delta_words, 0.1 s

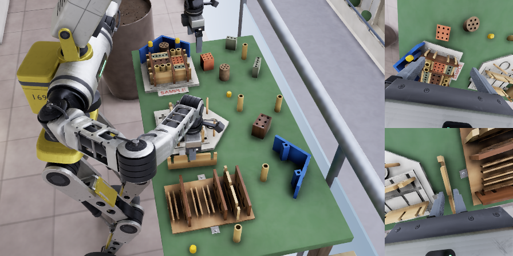R -17 1040 836, 0 100 0, 11 0 -99, 22. L -6 940 1300, 0 100 0, 27 -1 -96, 110. Base. Camera 1112, -1 74 67, 100 2 0

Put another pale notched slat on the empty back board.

R down 21 tipaway 0 B500500500
